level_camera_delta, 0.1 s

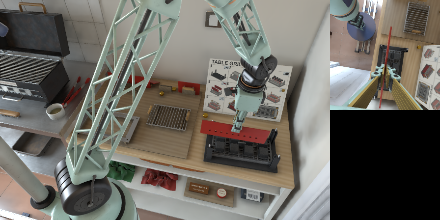R 261 821 667, -5 100 3, 22 -2 97, 4. Base. Camera 1054, -4 72 69, 100 5 0

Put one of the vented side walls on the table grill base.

R534509470498500498496 B500500500
